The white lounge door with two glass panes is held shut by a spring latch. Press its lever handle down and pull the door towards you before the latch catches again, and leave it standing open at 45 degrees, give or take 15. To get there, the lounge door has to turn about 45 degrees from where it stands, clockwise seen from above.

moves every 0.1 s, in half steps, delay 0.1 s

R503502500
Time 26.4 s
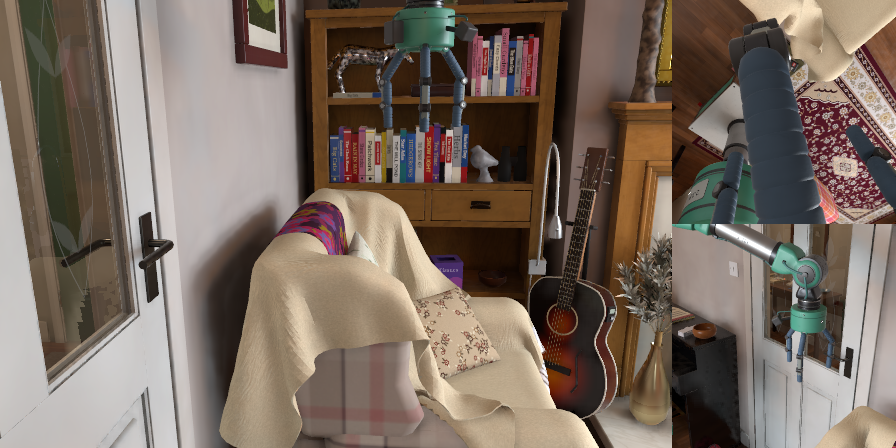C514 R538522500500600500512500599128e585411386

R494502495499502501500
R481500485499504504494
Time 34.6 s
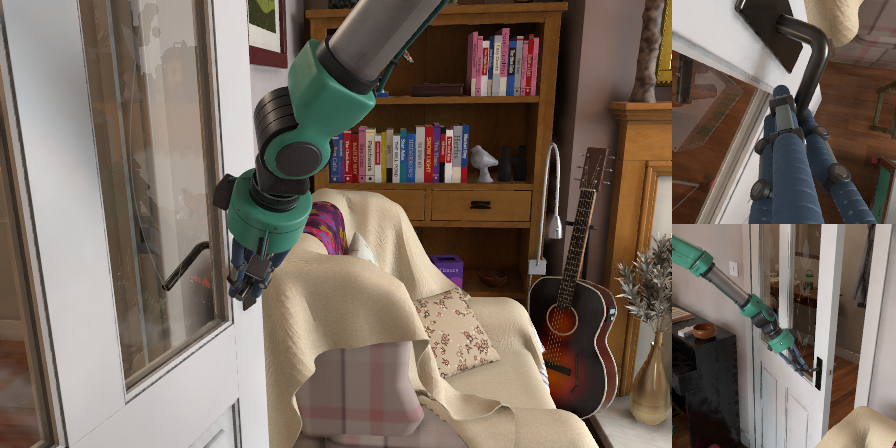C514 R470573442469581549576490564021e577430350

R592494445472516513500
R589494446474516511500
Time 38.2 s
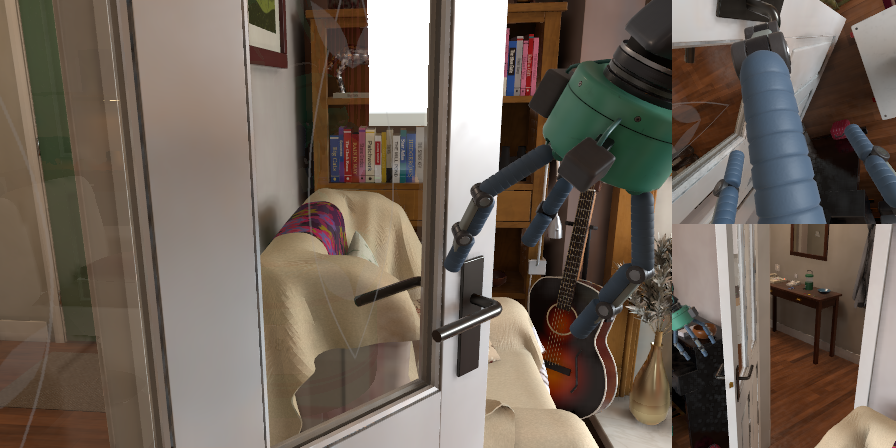C514 R544546371470588538595524520128e679428304

R516492485
hold
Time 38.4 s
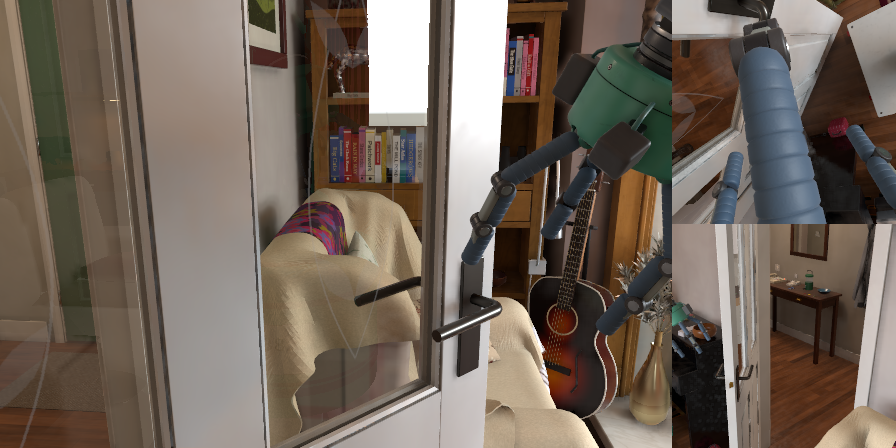C514 R546545369470588537595524520128e683430306

hold
hold
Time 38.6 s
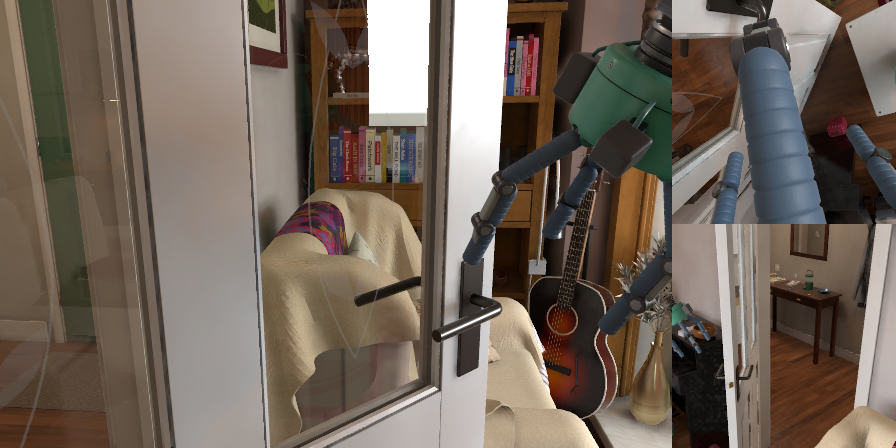C514 R546545369471588537595523519128e683429306

R503500500
hold
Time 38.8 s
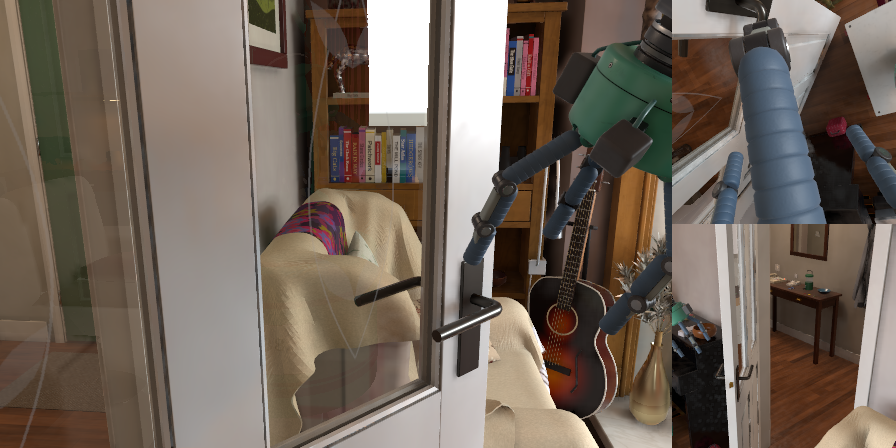C514 R545545369471588537595523519128e682429306

hold
hold
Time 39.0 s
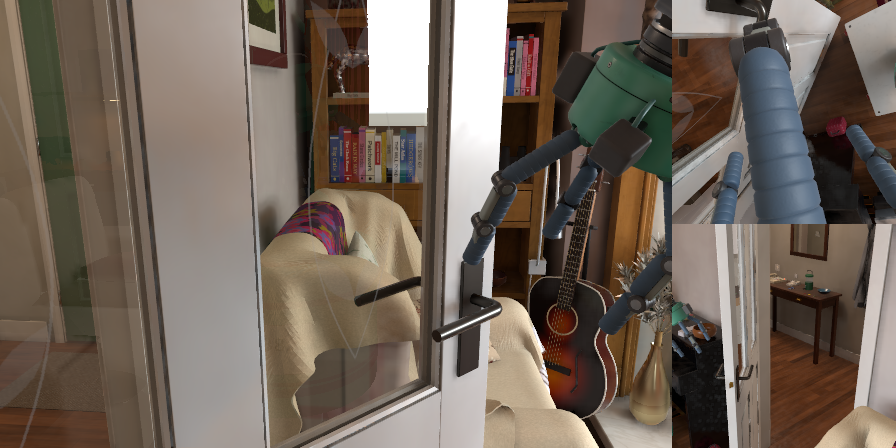C514 R545545369471588537595523519128e682429306

hold
hold
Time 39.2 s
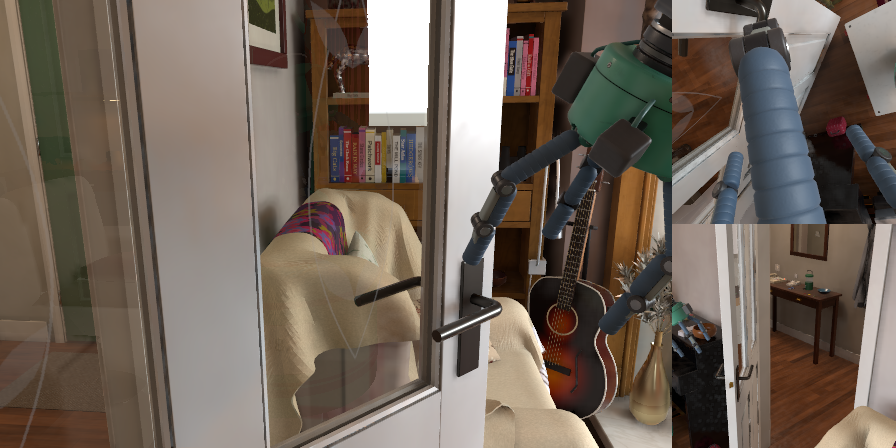C514 R545545369471588537595523519128e682429306

hold
hold
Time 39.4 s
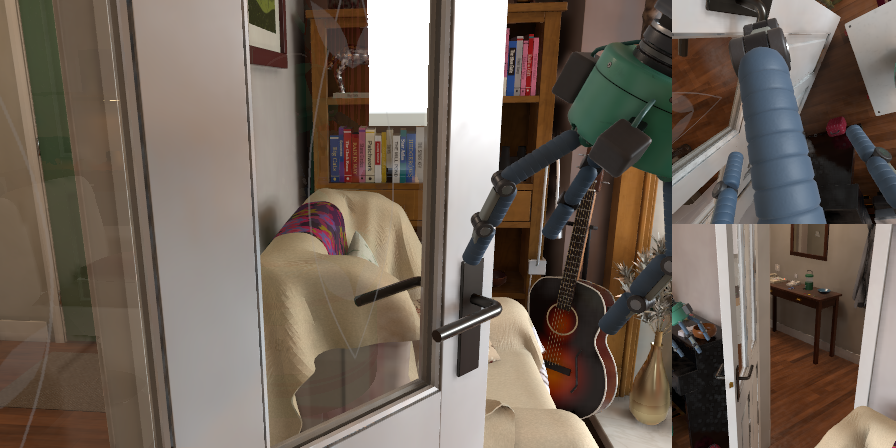C514 R545545369471588537595523519128e682429306

hold
hold
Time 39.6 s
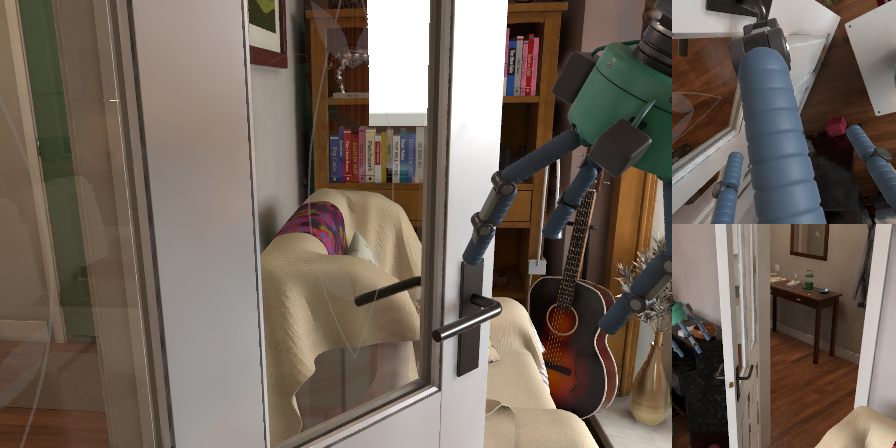C514 R545545369471588537595523519128e682429306

hold
hold
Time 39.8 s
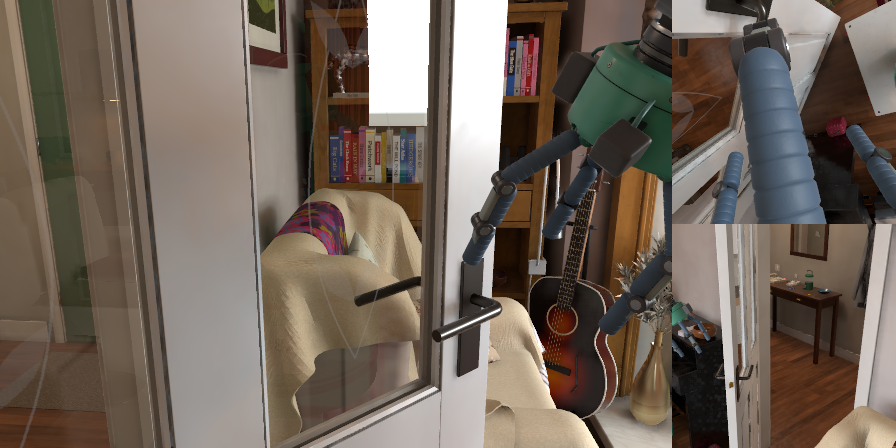C514 R545545369471588537595523519128e682429306

hold
hold
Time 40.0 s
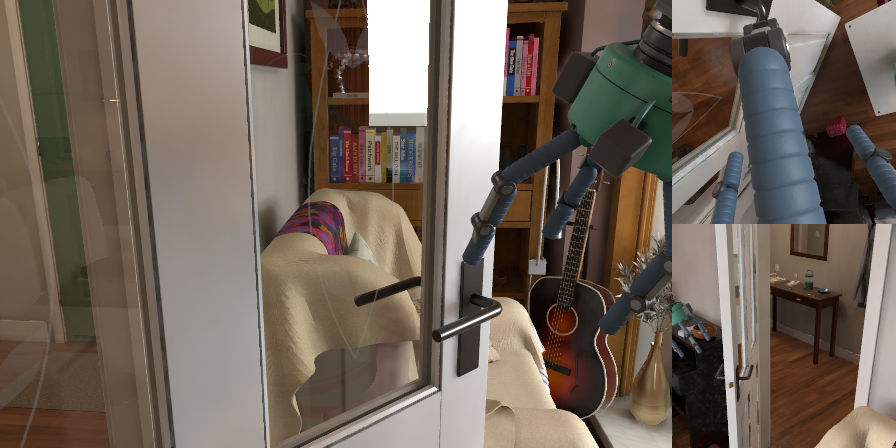C514 R545545369471588537595523519128e682429306

done
